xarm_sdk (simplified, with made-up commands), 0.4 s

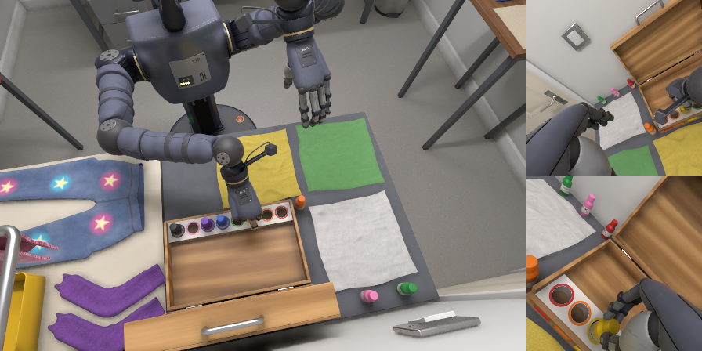R 666 20 79, -3 -1 -100, 100 0 -3, 16, tips 16 29 125, 24 58 126, 6 60 125, -10 43 56, -22 42 51. L 540 189 334, 0 0 -100, -100 0 0, 96, tips 15 12 123, 21 -106 124, 4 -106 125, -13 -107 122, -28 -104 102. Base. Camera 907 -32 863, -39 14 -91, 37 93 -1
right.set_servo_cartesian([666.4, 20.3, 79.0, -178.4, 0.5, 89.8])
right.set_gripper_position(139)
right.move_thumb(15.7, 28.5, 124.5)
right.move_index(23.7, 58.0, 126.0)
right.move_middle(5.9, 60.4, 125.2)
right.move_ring(-9.9, 43.0, 55.6)
right.move_little(-22.1, 41.8, 51.1)
left.set_servo_cartesian([540.2, 189.1, 333.9, 180.0, 0.0, -90.0])
left.set_gripper_position(850)
left.move_thumb(15.1, 12.0, 123.1)
left.move_index(21.1, -105.7, 124.2)
left.move_middle(4.0, -106.2, 125.3)
left.move_ring(-12.5, -106.9, 121.5)
left.move_little(-28.1, -104.4, 102.2)
base.move(0.0, 0.0, 0.0)

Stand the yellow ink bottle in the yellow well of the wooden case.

right.set_servo_cartesian([666.8, 20.3, 78.2, -178.4, 0.5, 89.8])
right.set_gripper_position(351)
right.move_thumb(15.6, 18.9, 124.5)
right.move_index(23.8, 73.2, 125.5)
right.move_middle(5.9, 73.2, 125.1)
right.move_ring(-9.9, 40.4, 60.3)
right.move_little(-22.1, 41.2, 54.2)
left.set_servo_cartesian([540.3, 188.9, 334.0, 180.0, -0.1, -90.0])
